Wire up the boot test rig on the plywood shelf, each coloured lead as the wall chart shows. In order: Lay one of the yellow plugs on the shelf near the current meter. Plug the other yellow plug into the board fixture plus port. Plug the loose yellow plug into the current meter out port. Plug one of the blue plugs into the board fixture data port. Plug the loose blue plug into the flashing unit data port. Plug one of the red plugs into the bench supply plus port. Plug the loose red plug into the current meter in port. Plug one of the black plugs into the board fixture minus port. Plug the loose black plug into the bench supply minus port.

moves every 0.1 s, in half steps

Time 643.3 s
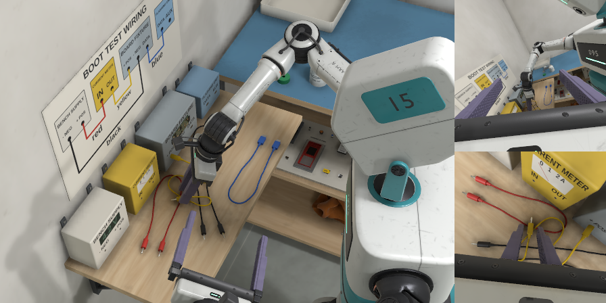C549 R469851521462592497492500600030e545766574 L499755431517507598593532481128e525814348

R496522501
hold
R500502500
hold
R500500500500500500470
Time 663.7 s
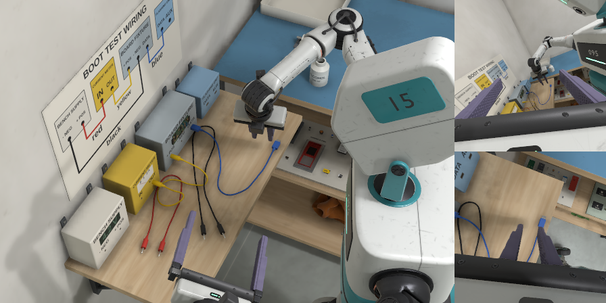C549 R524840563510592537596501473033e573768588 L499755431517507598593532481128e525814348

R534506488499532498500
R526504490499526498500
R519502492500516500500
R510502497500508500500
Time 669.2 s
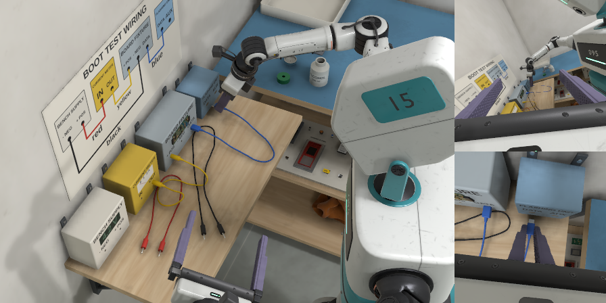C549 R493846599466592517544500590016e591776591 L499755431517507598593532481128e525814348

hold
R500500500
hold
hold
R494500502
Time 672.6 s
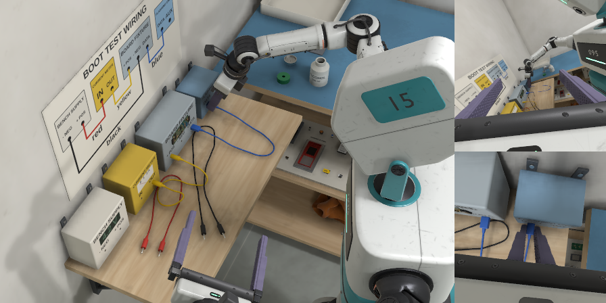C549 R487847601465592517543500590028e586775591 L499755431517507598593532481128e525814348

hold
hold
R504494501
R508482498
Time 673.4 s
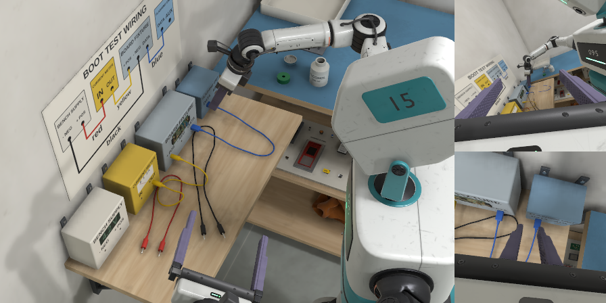C549 R489838593464592514534499594033e589775591 L499755431517507598593532481128e525814348

R477492430504466499500e478484496
R474496426504464499500
R472494427504464501500
R474498426504464501500
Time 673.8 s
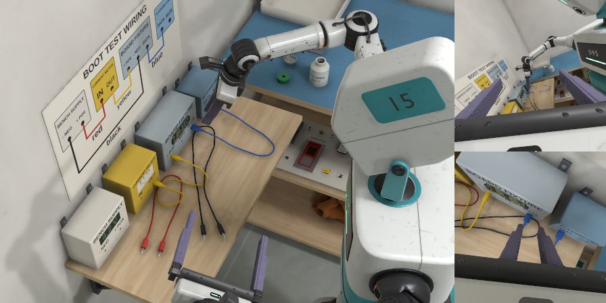C549 R483837577461592508508495600033e583772590 L499755431517507598593532481128e525814348

R474498426504464501500
R474496426504464501500
R472496427502464501497e466482491
R474498428502464501500e466480489
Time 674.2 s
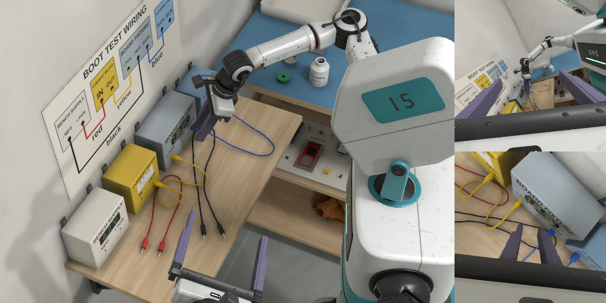C549 R477836561460591500481492598033e576768589 L499755431517507598593532481128e525814348

R473496429502466501500
R472498427502466501500
R470500428503464503500
R471500429503464503500
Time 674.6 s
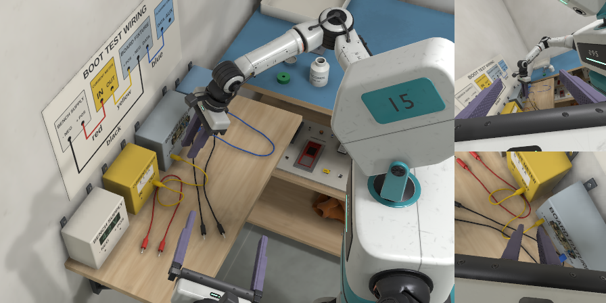C549 R471836546460591492456489589030e566765586 L499755431517507598593532481128e525814348

R471502429503464503500
R471504429503464503500
R469504430503464503500e453490474
R467504431501464504500
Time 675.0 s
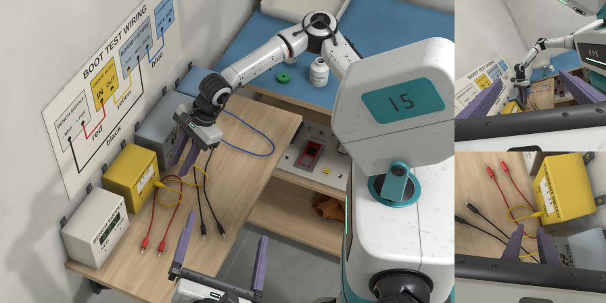C549 R464837530461591483434485573030e556764580 L499755431517507598593532481128e525814348

R467504431502464506500
R467506433502464506500
R467504431501464504497
R467506431501466504500
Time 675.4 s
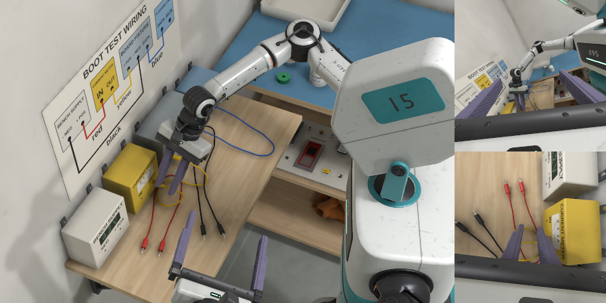C549 R457838515465590474417482552030e545765574 L499755431517507598593532481128e525814348

R467506431502466506500
R467506433500464506500
R469506436499466504500
R472506442501470504500
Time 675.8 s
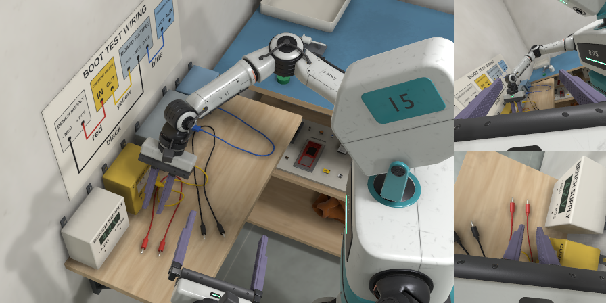C549 R450839501470589466407480529027e535768565 L499755431517507598593532481128e525814348

R477502451501476504500e471508465
R484502467499484504500e483502478
R493502483499490502500
hold
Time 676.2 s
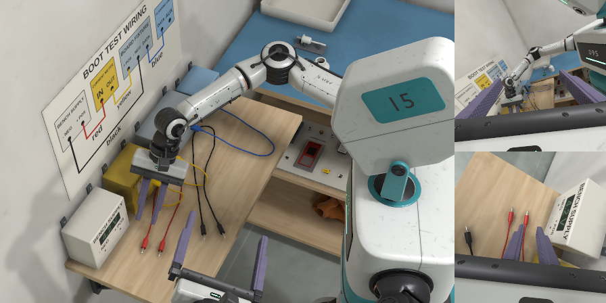C549 R448840494472588463404478518027e530770559 L499755431517507598593532481128e525814348

hold
hold
R500504492
R499512484
R496530474
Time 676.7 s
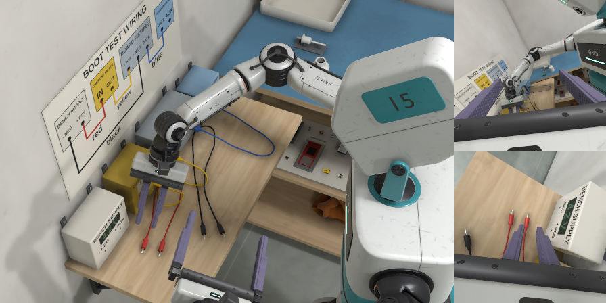C549 R447842492472588462404478519027e529770558 L499755431517507598593532481128e525814348

R493544471501502502500
R495548476
R496542487
R498534494500500500500
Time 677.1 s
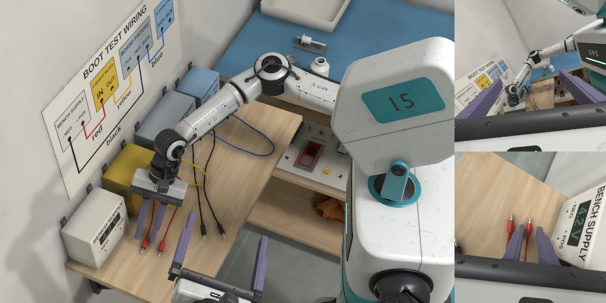C549 R446851488471588463405477519027e526774554 L499755431517507598593532481128e525814348

R499524498500500500490
R500512500
R500504500
hold
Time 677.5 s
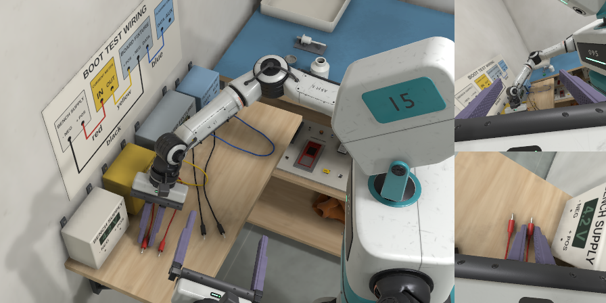C549 R446854488471588463405477519017e526776554 L499755431517507598593532481128e525814348

R498502501500500500483
hold
hold
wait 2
R500490500500504500500
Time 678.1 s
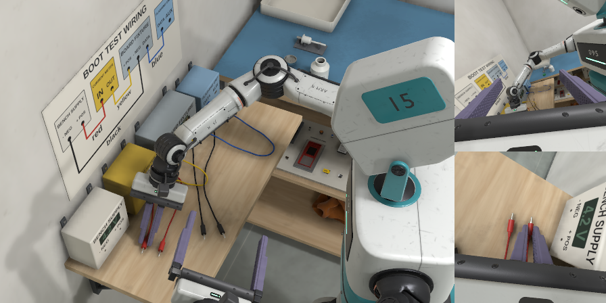C549 R446854488471588463405477520011e526776554 L499755431517507598593532481128e525814348

R500478500500510500500
R498468501499518498500
R498466501499524498500
R496472499499530496500
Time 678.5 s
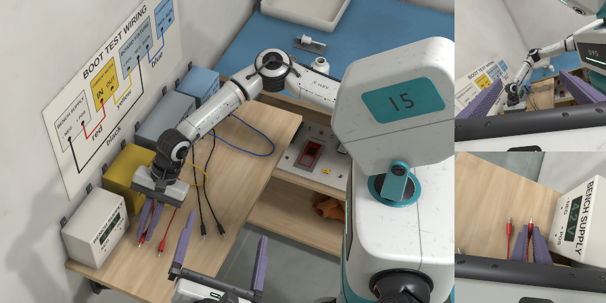C549 R446847488467588467408478534011e526771554 L499755431517507598593532481128e525814348

R498482499499534496500
R498488499499534496500
R498490499498534494500
R498488499498536494500e494474481
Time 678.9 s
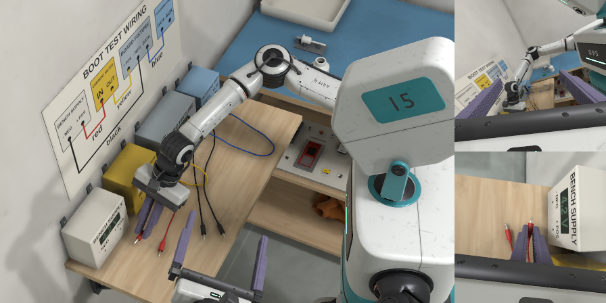C549 R445844487463590476420482557011e526766552 L499755431517507598593532481128e525814348

R498490501497536497500e497470482
R499488498497534497500
R499488498497534497500
R498490499497534497500
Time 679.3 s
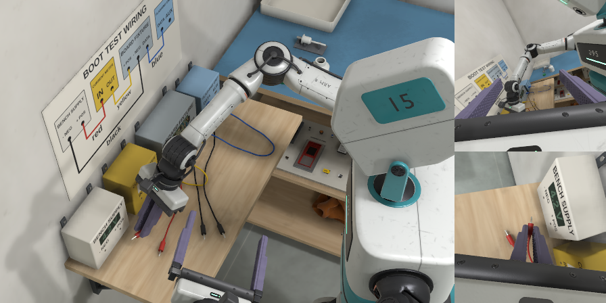C549 R445842487459590484437485576011e525760548 L499755431517507598593532481128e525814348

R498492499495534497500
R498494501495536497500
R499496498497536497500
R499496498497534497500
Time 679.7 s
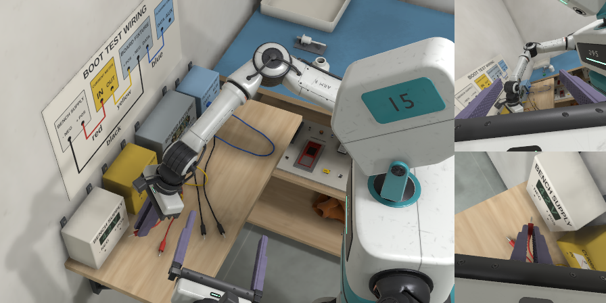C549 R445841487458590492459489591011e524757544 L499755431517507598593532481128e525814348

R499498498495534497500
R500498500496536499500
R500500500496534499500
R499500498496534499500
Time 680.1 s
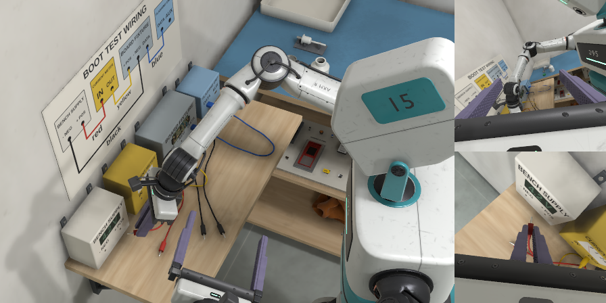C549 R444840487458591500484493598011e523756539 L499755431517507598593532481128e525814348

R499502498496534499500
R499502498496536501500
R499500498494536502500
R500500500494534502500e494492475
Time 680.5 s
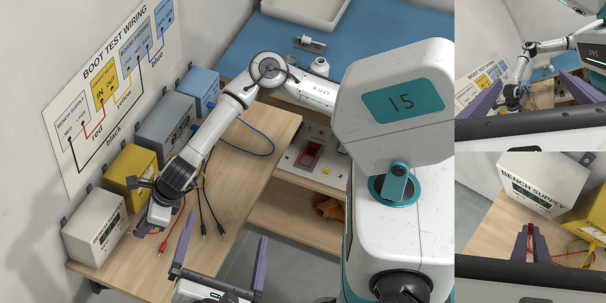C549 R444841486458591507511497599011e521755534 L499755431517507598593532481128e525814348

R500504500496534499500
R498506501496532501500
R496510501496530501500
R493516504498526501500
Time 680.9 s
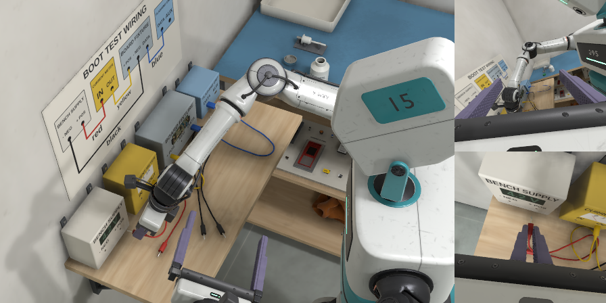C549 R444842487461591514534500594011e520755529 L499755431517507598593532481128e525814348

R490522507500522500500
R488522508500514500500
R488518508500508500500
R491508505
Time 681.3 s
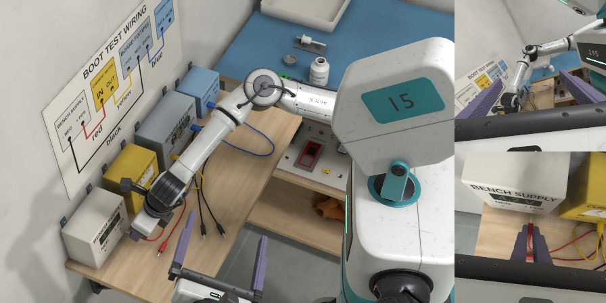C549 R441846488463591518543500590011e518759525 L499755431517507598593532481128e525814348

R496502501501502502500
hold
hold
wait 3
R499500502499500498500
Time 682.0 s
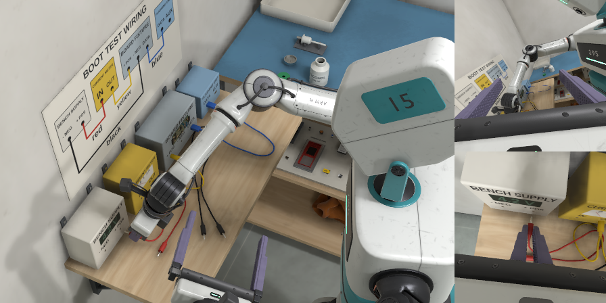C549 R441847488462591518543500590011e518759524 L499755431517507598593532481128e525814348

R495500506
R492500507
R489500505
R489500505
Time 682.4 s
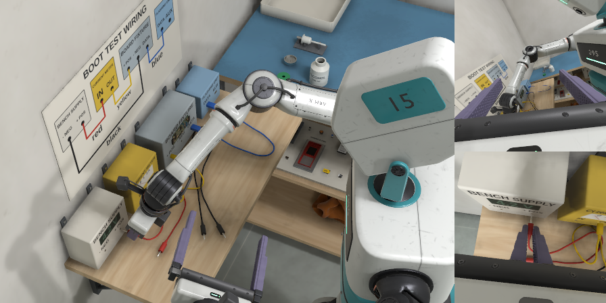C549 R440847489463591518543500590011e517760524 L499755431517507598593532481128e525814348

R491500505
R491498505
R491498505
R491500505501500502500
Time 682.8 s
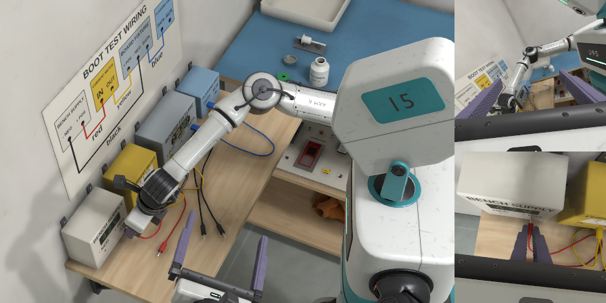C549 R437846491463591518543500590011e517761524 L499755431517507598593532481128e525814348

R489500505
R487500506
R485500506
R485500506501500504500
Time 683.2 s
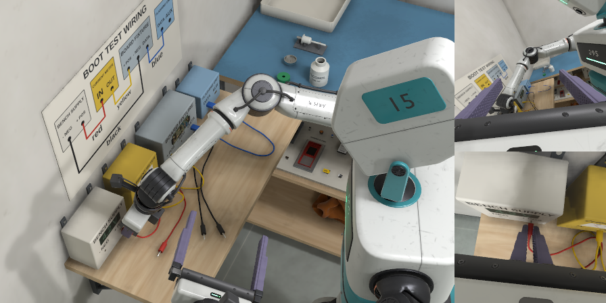C549 R436847491463591518543500590011e517762524 L499755431517507598593532481128e525814348

R486498508
R482498510
R479498513
R477498513502500506500
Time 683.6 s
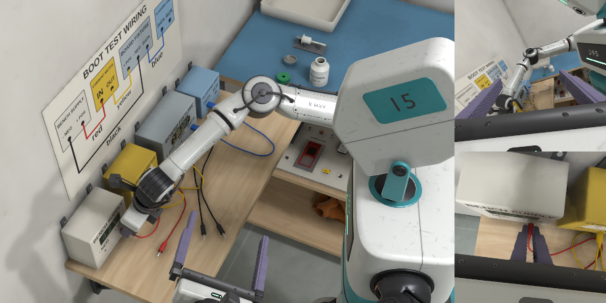C549 R435847491463591518543500590011e517763523 L500755431517507598593532481128e525814348

R475498514
R479498513
hold
hold
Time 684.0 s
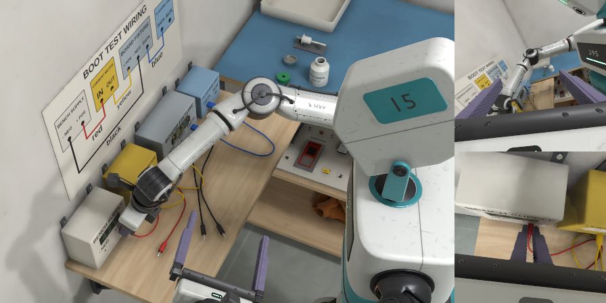C549 R434847492463591518543500590011e517764523 L500755431517507598593532481128e525814348

R486498508
R493500504501500504500
R499500502
R502500501501500502500
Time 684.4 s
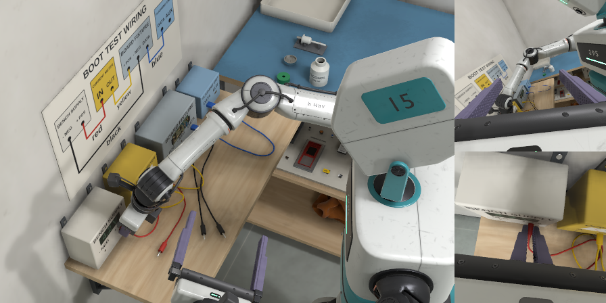C549 R434847492462591518543500590011e517763523 L499755431517507598593532481128e525814348

R504500499
hold
hold
R504500499499500498519
hold
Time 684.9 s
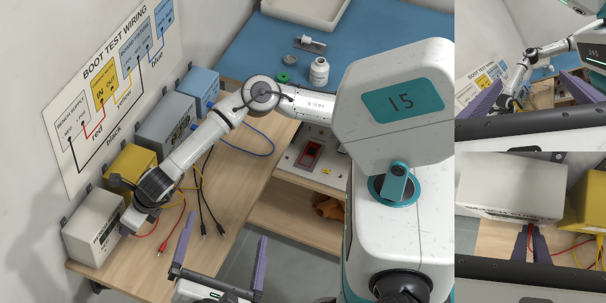C549 R434847492462591518543500590011e517763524 L499755431517507598593532481128e525814348

hold
hold
R502494499
R505482496
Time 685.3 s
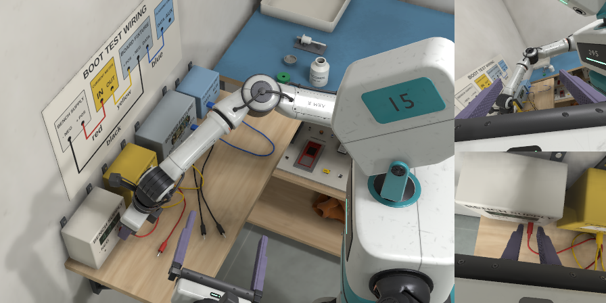C549 R435846492462591518543500590030e517762524 L499755431517507598593532481128e525814348

R513468494500498500500
R522456491500492500500
R523458493500482500500
R520478496499472498500
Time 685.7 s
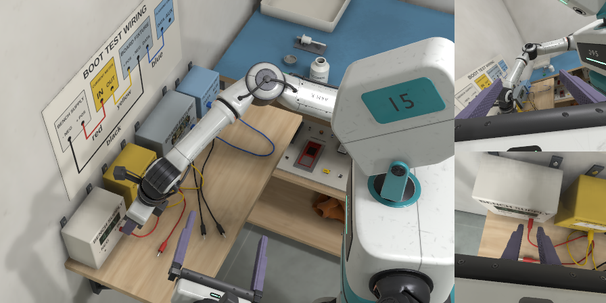C549 R439838490461591515537500593030e519756528 L499755431517507598593532481128e525814348

R516494499499466498500
R515498500499462498500
R515498500500462500500
R515500502500464500500e516494539
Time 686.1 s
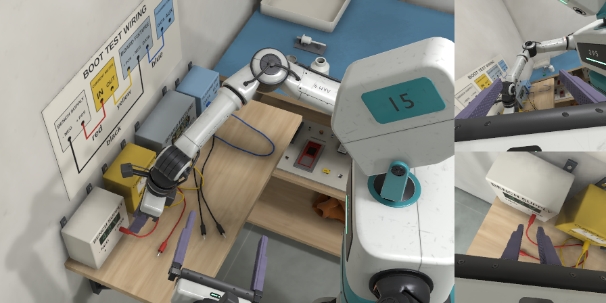C549 R442837490459591504510500599030e522755537 L499755431517507598593532481128e525814348

R517500501499464498500
R516500499499462498500
R516500499499462498500
R517502501500464500500
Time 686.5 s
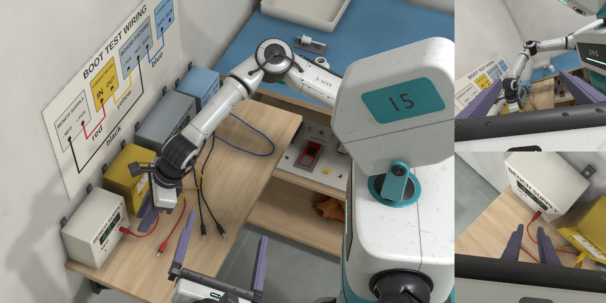C549 R446837490460591493482500598030e525755545 L499755431517507598593532481128e525814348

R517502501500464500500
R517502501499462498500
R518504499499462498500
R519504501500464500500
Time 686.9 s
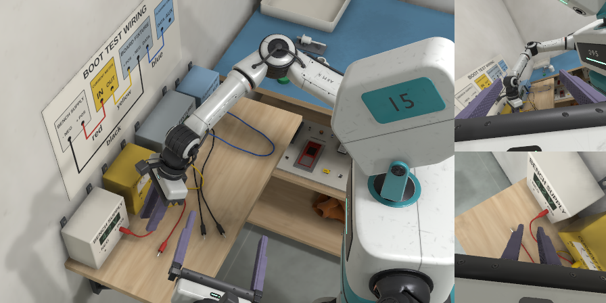C549 R450837490464591482455500590030e528759552 L499755431517507598593532481128e525814348

R519504501500464500500
R519506501500462500500
R519506501501462498500
R520506503501462498500
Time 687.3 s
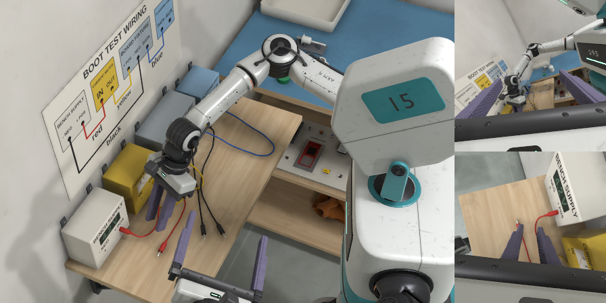C549 R454838490471592473432500574030e530763557 L499755431517507598593532481128e525814348

R517506501500462500500
R520508503500464500500
R520506503500466500500
R517506501500468500500
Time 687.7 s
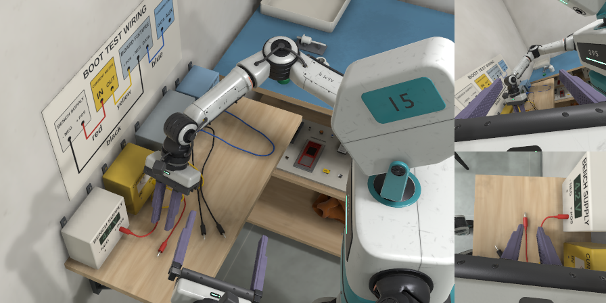C549 R458840491479592466415500552030e531767560 L499755431517507598593532481128e525814348

R513504502500474500500
R509504503500482500500
R504502501500490500500
hold
